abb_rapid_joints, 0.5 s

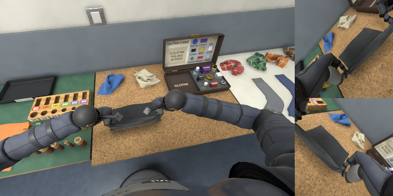R joints 39 41 -67 122 30 -82 56, 418 -110 107, -18 -5 -98, 95 26 -19, 0, tips 11 41 123, 17 52 123, 7 45 63, -10 43 56, -22 42 51. L joints 37 46 -67 126 29 -83 62, 401 134 108, -19 3 -98, -97 16 19, 0, tips 15 -41 123, 16 -56 124, 6 -45 63, -11 -43 56, -22 -42 51. Torso joints 811. Base. Head -8 55. Camera 122 -10 692, 57 -8 -82, -14 -99 0
T_ROB_R: MoveAbsJ [39.4,41.1,-67.4,121.7,30.5,-81.8,55.8], vmax, fine, tool0;
T_ROB_R: g_MoveTo 0.0;
T_ROB_R: Set_thumb [11.2,41.3,122.7];
T_ROB_R: Set_index [17.1,52.3,123.5];
T_ROB_R: Set_middle [6.6,44.9,62.8];
T_ROB_R: Set_ring [-10.0,43.2,55.8];
T_ROB_R: Set_little [-21.9,42.0,50.8];
T_ROB_L: MoveAbsJ [36.9,45.5,-66.7,126.1,28.6,-83.2,62.1], vmax, fine, tool0;
T_ROB_L: g_MoveTo 0.0;
T_ROB_L: Set_thumb [15.5,-40.7,122.8];
T_ROB_L: Set_index [16.4,-55.6,124.1];
T_ROB_L: Set_middle [6.3,-44.9,62.5];
T_ROB_L: Set_ring [-10.5,-42.6,55.8];
T_ROB_L: Set_little [-22.0,-41.5,50.9];
Set_torso [811.0];
Set_base [0.0,0.0,0.0];
Set_head [-8.0,54.9];

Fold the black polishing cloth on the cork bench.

T_ROB_R: MoveAbsJ [43.1,37.9,-65.5,115.4,36.4,-83.8,52.8], vmax, fine, tool0;
T_ROB_R: Set_thumb [19.0,70.0,108.5];
T_ROB_R: Set_index [22.1,27.1,109.4];
T_ROB_R: Set_middle [6.5,44.1,63.4];
T_ROB_R: Set_ring [-10.4,42.8,55.8];
T_ROB_R: Set_little [-21.5,42.0,50.8];
T_ROB_L: MoveAbsJ [40.7,42.9,-64.7,120.3,34.8,-84.9,58.6], vmax, fine, tool0;
T_ROB_L: Set_thumb [18.7,-68.7,108.5];
T_ROB_L: Set_index [21.5,-27.8,109.0];
T_ROB_L: Set_middle [6.2,-44.7,63.2];
T_ROB_L: Set_ring [-10.8,-42.9,55.4];
T_ROB_L: Set_little [-21.5,-41.0,51.6];
Set_head [-8.2,54.9];
